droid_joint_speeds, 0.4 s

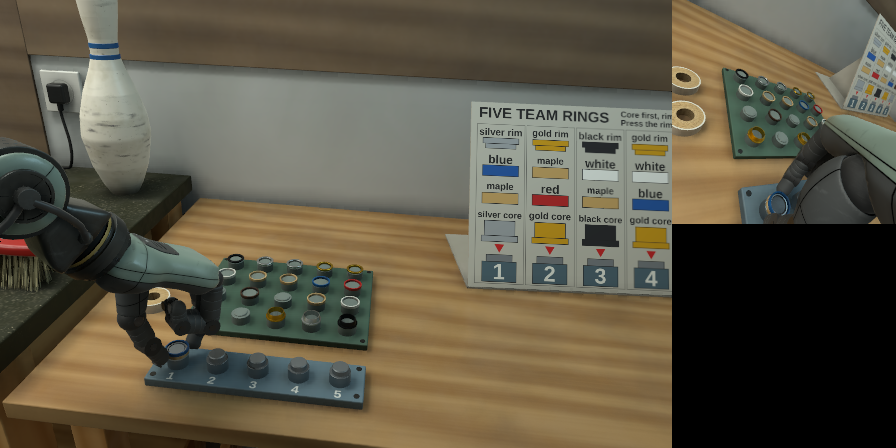R joints 42 -15 136 -5 -84 6, 354 -250 41, 0 -1 -100, 64 -77 1, 10, tips 20 36 148, 21 77 150, 9 52 80, -13 50 72. Torso joints 661. Camera -110 -392 414, 90 -7 -42, -6 -100 4

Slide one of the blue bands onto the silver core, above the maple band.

[0.00, 0.00, 0.00, 0.00, -0.01, 0.00, 0.92, -0.001, -0.008, 0.001, 0.001, 0.008, 0.001, 0.000, 0.000, 0.000, 0.000, 0.000, 0.000, 0.000]
